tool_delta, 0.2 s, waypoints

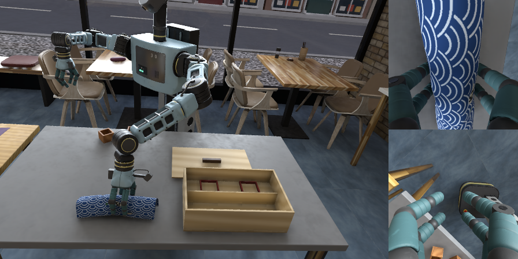R -612 544 1322, 0 100 0, 53 -1 85, 27, tips 18 -21 131, 19 21 131, -19 21 131, -19 -21 131. L -179 676 635, -2 97 -26, -8 -26 -96, 56, tips 18 36 131, 19 -37 131, -19 -35 132, -19 37 131. Base. Camera 704, 4 50 86, 100 -8 0

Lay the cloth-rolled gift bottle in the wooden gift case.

R500500500500500500501t500500500i500500500m500500500r500500500 L500501494500500500485t500470492i500545482m500547479r500455483 B500500500
